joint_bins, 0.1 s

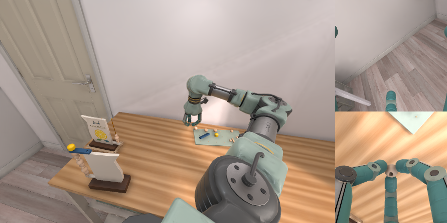R joints 99 104 -92 108 122 -115 -86, 280 -610 935, 7 -10 -99, -61 78 -12, 15, tips 0 -15 146, 13 8 147, -14 8 146. L joints 3 70 62 133 -138 106 -95, 379 487 1234, 97 4 -25, 6 -100 4, 142, tips 0 82 147, 71 -41 147, -71 -41 147. Torso joints 318. Base. Head -56 33. Camera 72 -74 1374, 47 -70 -54, -83 -56 0

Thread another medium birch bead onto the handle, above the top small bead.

126 117 133 128 133 123 135 1 128 128 128 128 128 128 128 128 128 128 128 128 128 128 128 128 255 128 128 128 128 128 128 128 128 128 128 128 128 128 128 128
